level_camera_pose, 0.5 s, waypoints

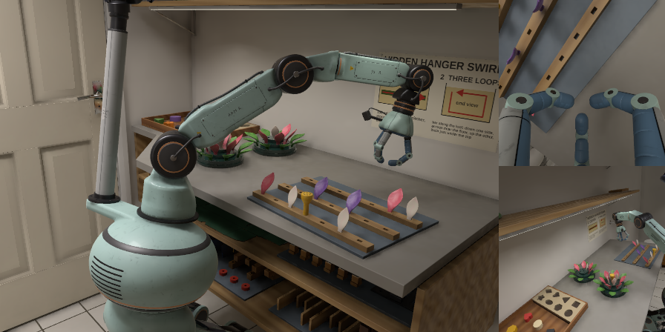R 392 387 1203, -27 96 -11, 67 27 69, 24, tips 0 -20 133, 17 10 133, -17 10 133. Base. Camera 499, 1 32 95, 100 -2 0
R598597551473596489567527569024t500500500i500500500m500500500 B500500500

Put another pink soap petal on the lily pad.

R606600525476595481575531558024m500501500
